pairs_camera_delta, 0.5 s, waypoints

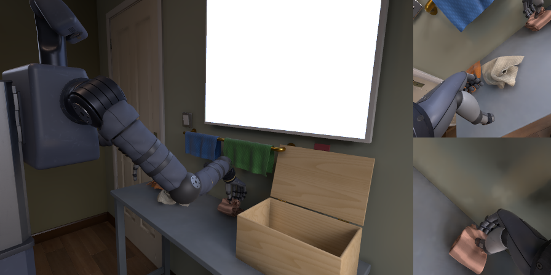R 119 292 1096, -1 99 15, 61 -11 78, 13, tips 16 33 124, 21 61 125, 4 61 125, -13 61 122, -28 62 109. L -313 193 1173, -1 99 15, -74 10 -67, 73, tips 15 -3 125, 21 -91 126, 4 -91 125, -12 -92 122, -28 -93 108. Camera 506, 1 -99 -15

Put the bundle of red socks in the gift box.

R: position x=+1 y=-11 z=-4 rotation rx=+0.6 ry=+3.1 rz=+0.0 grip=+14 thumb thumb_x=-1 thumb_y=-8 thumb_z=+0 index index_x=+0 index_y=+6 index_z=+0 middle middle_x=+0 middle_y=+6 middle_z=+0 ring ring_x=+0 ring_y=+7 ring_z=+0 little little_x=+0 little_y=+7 little_z=+0 | L: position x=+0 y=+0 z=+0 grip=+1 thumb thumb_x=+0 thumb_y=+0 thumb_z=+0 index index_x=+0 index_y=+0 index_z=+0 ring ring_x=+0 ring_y=+0 ring_z=+0 little little_x=+1 little_y=+0 little_z=+0
